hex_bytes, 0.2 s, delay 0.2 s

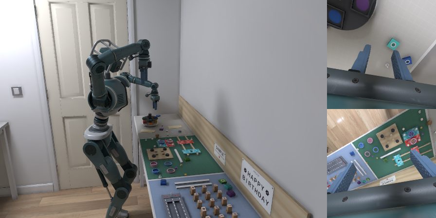R -116 238 1458, 0 100 0, 8 0 100, 110. L -83 621 2210, 0 100 0, -36 -1 93, 43. Base. Camera 1551, 0 27 96, 100 0 0

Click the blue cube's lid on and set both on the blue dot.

8008008008008008000006649A68E78028045909C2800800800
